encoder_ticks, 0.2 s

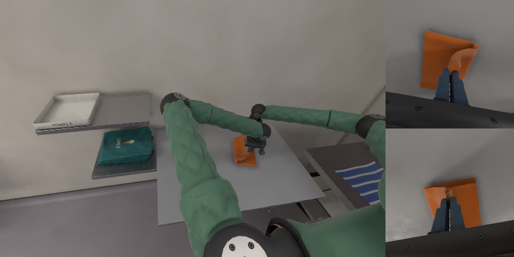R joints 78 36 -95 89 -109 70 71, 881 -156 128, 18 2 -98, -24 -97 -6, 4. L joints 91 14 -116 102 71 -66 81, 714 -109 130, 23 1 -97, 23 97 6, 4. Torso joints 831. Base. Camera 31 334 966, 73 -9 -67, -10 -99 2
2930,2459,965,3059,810,2847,2854,4,3084,2208,732,3204,2851,1302,2966,4,831,0,0,2048

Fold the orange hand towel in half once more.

2916,2475,966,3061,806,2821,2845,1,3073,2183,728,3184,2848,1292,2973,0,831,0,0,2048
